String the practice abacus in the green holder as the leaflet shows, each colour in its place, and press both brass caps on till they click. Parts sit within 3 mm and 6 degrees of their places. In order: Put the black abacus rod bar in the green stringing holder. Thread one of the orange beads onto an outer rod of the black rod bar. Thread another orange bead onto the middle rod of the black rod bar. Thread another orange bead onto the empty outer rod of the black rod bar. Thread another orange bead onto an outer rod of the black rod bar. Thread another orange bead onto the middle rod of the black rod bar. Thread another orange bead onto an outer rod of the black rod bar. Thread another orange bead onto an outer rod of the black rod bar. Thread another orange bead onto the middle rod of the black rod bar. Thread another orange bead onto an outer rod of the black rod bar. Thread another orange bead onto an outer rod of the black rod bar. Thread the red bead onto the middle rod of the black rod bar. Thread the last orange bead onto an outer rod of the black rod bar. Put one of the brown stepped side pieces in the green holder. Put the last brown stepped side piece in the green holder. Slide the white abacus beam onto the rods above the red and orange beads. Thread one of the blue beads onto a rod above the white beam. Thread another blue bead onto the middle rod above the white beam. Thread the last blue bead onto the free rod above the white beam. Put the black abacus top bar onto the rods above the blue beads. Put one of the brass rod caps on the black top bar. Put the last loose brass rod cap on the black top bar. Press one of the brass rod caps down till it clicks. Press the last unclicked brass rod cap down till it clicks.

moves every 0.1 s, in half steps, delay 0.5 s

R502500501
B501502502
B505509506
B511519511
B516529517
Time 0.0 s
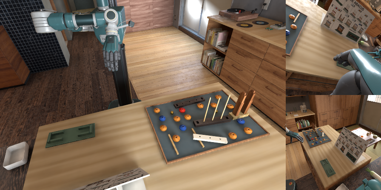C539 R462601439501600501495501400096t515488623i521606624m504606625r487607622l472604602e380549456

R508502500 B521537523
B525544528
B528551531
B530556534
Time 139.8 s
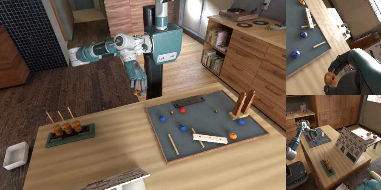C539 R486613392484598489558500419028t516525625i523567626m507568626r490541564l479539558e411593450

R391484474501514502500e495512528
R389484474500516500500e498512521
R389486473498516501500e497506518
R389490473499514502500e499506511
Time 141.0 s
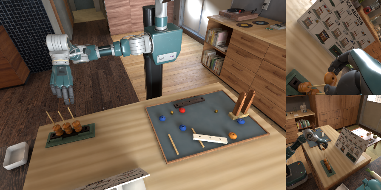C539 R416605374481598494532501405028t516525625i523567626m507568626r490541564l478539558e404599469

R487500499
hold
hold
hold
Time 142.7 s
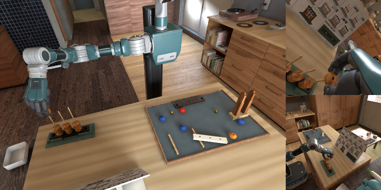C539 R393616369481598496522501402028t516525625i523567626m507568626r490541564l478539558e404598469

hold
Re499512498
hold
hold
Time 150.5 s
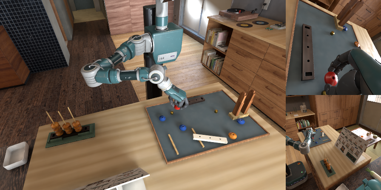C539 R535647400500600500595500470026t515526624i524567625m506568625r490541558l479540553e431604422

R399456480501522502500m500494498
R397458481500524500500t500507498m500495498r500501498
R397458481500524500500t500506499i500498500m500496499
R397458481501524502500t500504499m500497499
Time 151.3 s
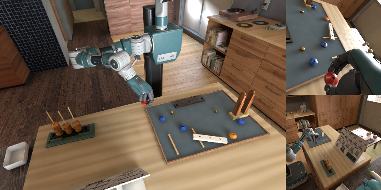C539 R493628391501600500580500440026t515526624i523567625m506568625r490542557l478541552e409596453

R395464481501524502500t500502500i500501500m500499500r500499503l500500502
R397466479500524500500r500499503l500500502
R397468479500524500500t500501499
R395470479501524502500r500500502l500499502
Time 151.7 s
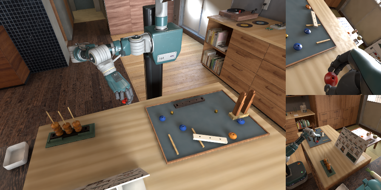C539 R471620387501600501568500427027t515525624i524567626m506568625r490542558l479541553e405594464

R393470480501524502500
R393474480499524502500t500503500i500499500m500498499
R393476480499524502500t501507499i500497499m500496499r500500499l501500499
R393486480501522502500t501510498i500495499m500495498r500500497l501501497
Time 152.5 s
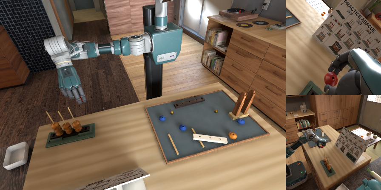C539 R427607377501600501540500409028t515524624i524567625m506568625r490540564l478539558e404594470

R494510500t500503499r500501500e499506498
Rt500503500i500499500m500498499l500500501
R504498501499500502500r500500502
R502498501t500505500
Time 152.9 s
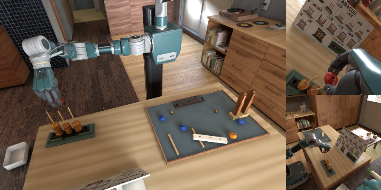C539 R406606373501600500526500403026t516526624i524566625m507567625r490540561l479540555e404594468

Rt500504500
R502506501t500502500i500500499l501499501
R504518501t500502499i500501500r500500501l501499502
R504526501t500502499m500498500r500500502
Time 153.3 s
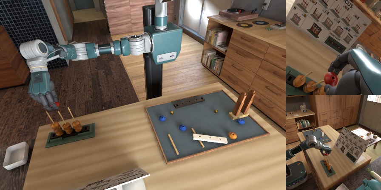C539 R403609372500600501522501403027t515525624i523566625m507567625r490541560l479541554e404594468

R502524501t500502499
R502520501i500499500r500499501l500500501
R503518503t500503500i500498500
R502524501
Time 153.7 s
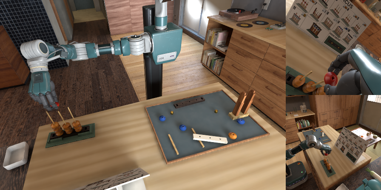C539 R403609372500600500522500403027t515525625i524567625m507568625r490541561l478540555e404594469

R502534501t500504499r500500499l500500499
R502540501t500503499
R501538502t500502499
R501528502r500500501l500500501
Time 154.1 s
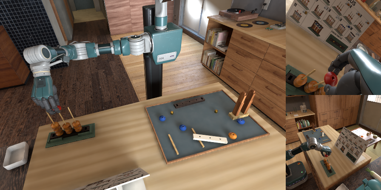C539 R403614372500600500522500403028t515525624i524568625m507568626r490541563l479540557e404594471

Ri499500500
Rt500502500
hold
Rt500503500i500499500
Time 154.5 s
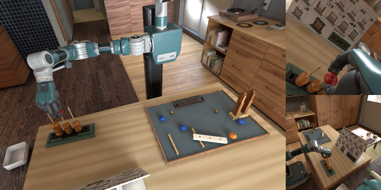C539 R403621372500600500522500403027t515525624i524567625m507568626r490540562l479540556e403594473

hold
Rt500502500
Rt500501500i500500499m500499500
R502494501t500499500i500501500m500501500
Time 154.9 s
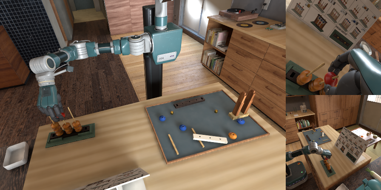C539 R403625372500600500522500403028t515525624i523567626m507568626r490540563l478540557e403594474

R503478503t500498500i500502500m500502500
R503460503t500498500i500503501m500502500
R503436503t500497500i500503500m500503500
R511420501500498500500t500493500i500508500m500507500r500500501l500500501
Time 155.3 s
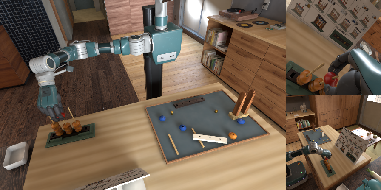C539 R403625372500600500522500403028t515524625i523567626m507568626r490540563l478540557e403594474

R548430499500490500500i500508500m500507500r500500502
R586454495500482500500t500496500i500506500l500500501
R610478493500480500500l501500501
R616492493500480500500r500500501
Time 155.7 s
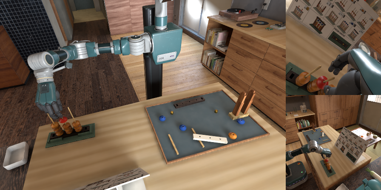C539 R403619372500600500522500403032t515523625i523569626m507570626r490540563l478540557e403594473

R617502495502480499500
R617506495500478500500l500499501
R616510493500478500500
R616512493499480498500
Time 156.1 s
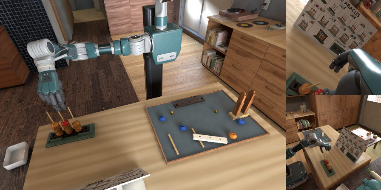C539 R415607371500600500530500405045t515517625i523577626m507577626r490540565l478540558e404594468

R614514493499480498500
R615516495500480500500
R615516495500478500500
R617518495500478500500
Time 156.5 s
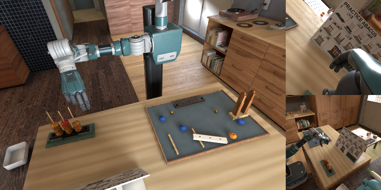C539 R439608369499600500544500410046t515516625i523577626m507577626r490540566l479539559e406594462

R614518493499480498500
R614520493499480498500
R614520493500480500500
R615520495500480500500
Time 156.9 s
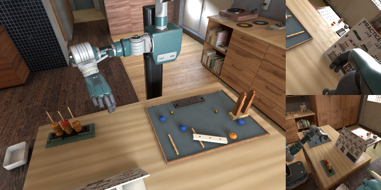C539 R462611367499600500556501417046t515516625i523577626m507577626r490540566l479539560e409595453

R615520495500480500500
R612522494499480498500
R612524494499478498500e550482447
R612524494498478501500
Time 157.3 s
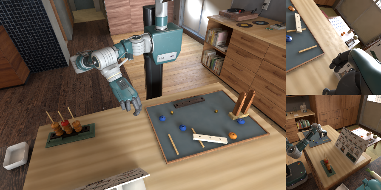C539 R486616366500600500568500427046t515516625i523577626m507577626r490540566l479539560e416597440

R612522494498480501500
R613528496499480498500
R612526494499480498500
R612524494498480501500e579508455
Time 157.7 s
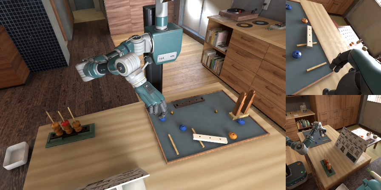C539 R509620364500600501578500438046t515516625i523577626m507577626r490540566l479539560e427600426

R612526494498480501500e586506458
R610526495498480499500e587512464
R610528495499480498500e593516468
R612528494499480498500e600512472
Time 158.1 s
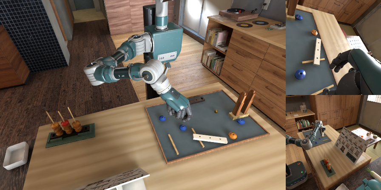C539 R532626363500600501587500450046t515516625i523577626m507577626r490540566l479539560e441598414

R612532494498480501500
R610532495498480501500
R605534496498482501500
R594534495498482499500
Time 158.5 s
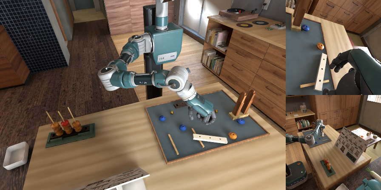C539 R555632361500600500593500464046t515516625i523577626m507577626r490540566l479539560e459600405

R572530497498486499500
R548524499499490498500
R523514500
hold
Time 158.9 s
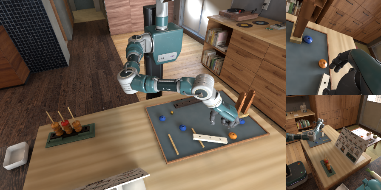C539 R578639359499600501598501478046t515516625i523577626m507577626r490540566l479539560e481603401

hold
hold
R504516505498500501500
R505532505
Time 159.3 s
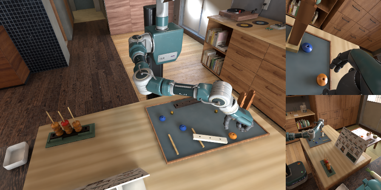C539 R592645359500600501599500487046t515516625i523577626m507577626r490540566l479539560e498605402

R505542505
R505542503e505514503
R504540505
R503530503
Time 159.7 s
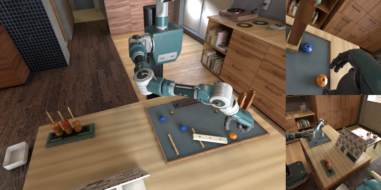C539 R592645358500600500599500487046t515516625i523577626m507577626r490540566l479539560e499606402

R501518504
hold
hold
hold
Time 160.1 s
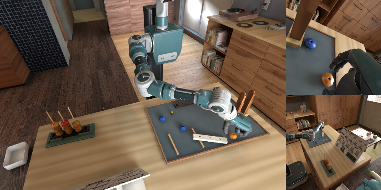C539 R593654359500600500599500487046t515516625i523577626m507577626r490540566l479539560e499609402

R501500502t500506500i500494500m500494500
hold
Ri500494500m500494500
Rt500505500i500495500m500495500
Rt500504499i500497499m499497499
Rt501515496i500492498m499492497r500500498l500501498
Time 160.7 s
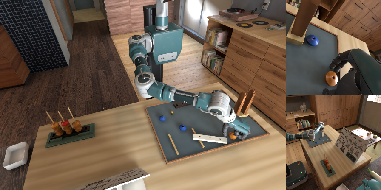C539 R593657359500600500599500487046t515516625i523577626m507577626r490540566l479539560e499611403

Rt500502499i500499499m500498499r499500500l500501500
Rt500506499i500496500m500496499r500500499l500500499
Rt501512498i499493499m500493498r500500497l500500498
Rt501519495i499490498m500490497l501500497
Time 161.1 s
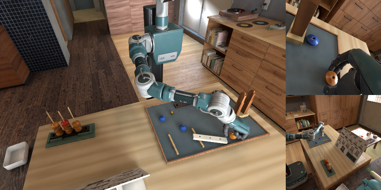C539 R593657359500600500599500487033t515522625i523570626m507570626r490540566l479539560e499611403

Rt501517496i499492498m500491498r500500497
Rt501513497i499494498m500493498r500500497l501501498
R501488502t501509498i499496499m500495499l501501498
R499472502499502502500t501507499i499497500m500496499r500500497l500501498
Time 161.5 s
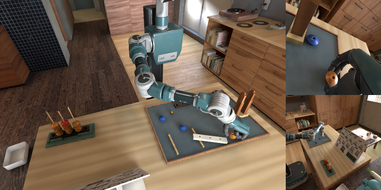C539 R593657359500600500599500487028t515525624i524568625m506568625r490540565l478539559e499611403

R483454505500506500500t500505499i500498500m500497499r500501497l500500498
R457444508500512500500t500504499m500497499r500501499l500501499
R427440508500518500500t500503499i500498499m500498499
R410444510500520500500i499499499r500500502l500500502
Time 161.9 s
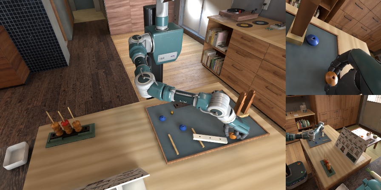C539 R593657359500600500599500487026t515526624i524566625m506567625r490540561l479540556e499611403

R402450512500520500500t500502500r500500503e401476502
R398456514501520502500t500504500l500499503e399476511
R398460514502520501500t500508499i500497500m500496499l500499501e401482519
R395462512502520499500t501509498r499501498l500500499e405486524
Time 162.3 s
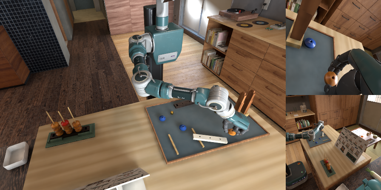C539 R589649359500600500599500483027t515525624i524567626m507568626r490541558l479541553e494608401

R395466510502520499500t500507498m500497499l500501498e407486530
R393466511501520502500t500505499
R395468512501520502500t500503499i499498499m500498499
R395468512501520502500t500503500r500499501l501499501
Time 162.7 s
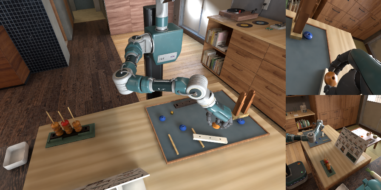C539 R569639361500600499595500469028t515524625i523567625m507568625r490541561l478540555e473603402

R394470513502520501500t500502500i500499500m500498500r500499502
R394472513502520499500t501505500l501499502
R394472513500522500500t501506499i500498500
R393474511501520502500t501504499l501500500
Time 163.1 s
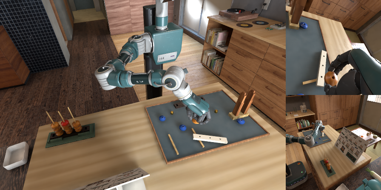C539 R547632363500600499589500455027t515525624i524567626m507568625r490542559l478541554e453600408

R393472511501520502500t500503499i500498499
R393474511501520502500t500502499i500499499e439488564
R392474513500522500500m500498499r500500501l500500501
R392476513500522500500t500502500r500500502
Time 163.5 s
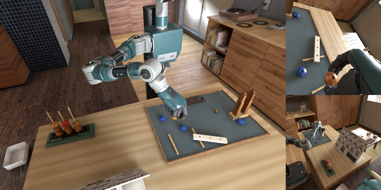C539 R525625365500600500582500442028t515524625i524567626m507568626r490541561l479540555e436598418

R392478513502520501500t500505499i499498500m500498499
R393476511501520502500t501509499i499497500m500496499r500500499l500500499
R393476511500520500500r500500497l500500498
R391478511500520500500t500507499
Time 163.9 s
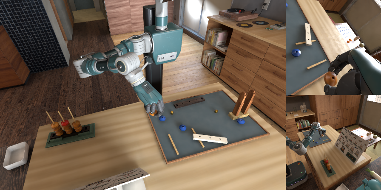C539 R502620366500600500572500431028t515524624i524567625m507568626r490541561l479540556e423596431

R391478511500520500500t500505499m500497499r500501497l501501498
R392478513501522502500t500503499i500498499r500501499e479502553
R392480513501522502500m500498499l501500500e484502548
R391482511500520500500t500502500i500499500r500500502l500499501e485502544
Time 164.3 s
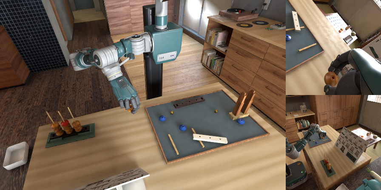C539 R476615369499600500559500419027t515525624i523567625m507568626r490541562l478540556e411594448

R391482511500520500500l500499502e486502539
R391482511500520500500t500504499
R394486513501520502500t500504499r500500501
R397490512501520502500
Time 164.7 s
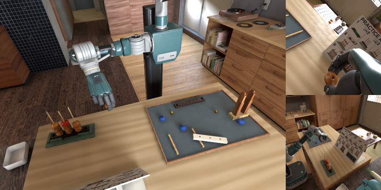C539 R456611370500600500548500412028t515525625i523567625m507568626r490541559l479541554e407594457

R414496511501518502500t500502500r500499501l500500501
R438502509500512500500r500499502
R466504505500508500500m500499500l501500501
R487502504l501500501
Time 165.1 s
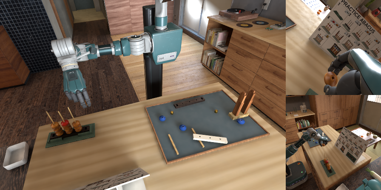C539 R433607372500600500535500406028t515524625i524567625m507568625r490541561l478540556e405594465

R499500502i500500499r500500501
R502498501499500502500l500500501
Rt500502500
hold
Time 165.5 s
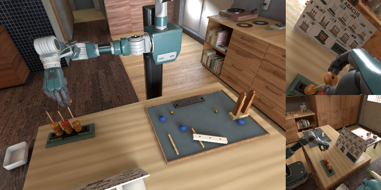C539 R415607374500600501523501403028t515524625i524567626m507568625r490540562l478540556e404594470

R503506503t500503499m500498499
R505518503
R505526503
R505524503t500505499i500498500m500497499r500500499l500500499
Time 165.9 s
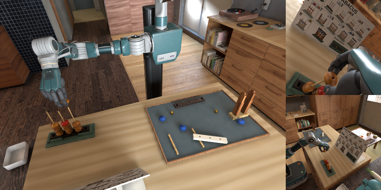C539 R413607374500600501522501402029t515524625i524567625m507568626r490540564l479540557e404594470

R503524503t501509498i499496500m499495499r500501498l500500498
R501528502t501512497i499495499m499494498r500500497
R501540502t501511498r500500497l501501498
R502552501t501508498i500496499m500495498r500500497l501501498e497506518
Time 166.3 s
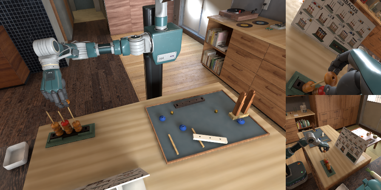C539 R413609374499600501522501402028t515524624i524567625m507568625r490540564l479540558e404594471

R502554501t500505499i500498500m500497499r500500497l501501498e497508513
R502548501t500504499i500499500r500501498l500501498
R502534501m500498500l500500499
R501516502r500501501
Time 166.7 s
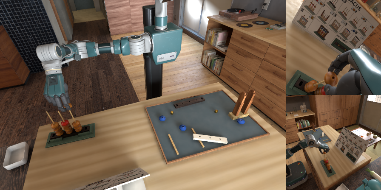C539 R414615374499600501522501402027t515525624i523567625m506568625r490541562l478540556e403594474

Rl500499501
hold
hold
Rt500502500i500499500m500498500
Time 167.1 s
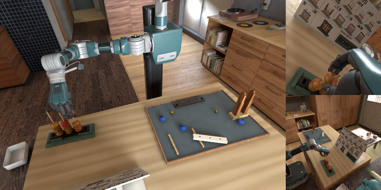C539 R414625374499600501522501402027t515525624i524567625m506567625r490541559l479541554e403595477

Rt500499500i500499500m500499500l500500499
Ri500501500m500501500
Rt500499500i500502500m500502500
Rt500498500i500503500m500503500
Rt500497500i500504500m500503500
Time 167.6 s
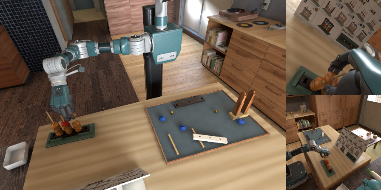C539 R414628374499600500522501402027t515525624i524567625m506568626r490542560l478540554e403595478

Rt500496500i500505500m500506499r500500502l500500502
Ri500504500m500504499r500498503l501499503
Ri500503500r500499505l501498503
Rr500499503l501499503
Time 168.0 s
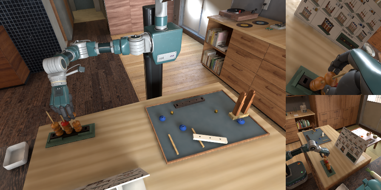C539 R414628374499600500522501402030t515523624i524568625m506569626r490542560l478540553e403595478

R502490501
R502476501r500500502
R503456503l500500501
R503436503l500500501
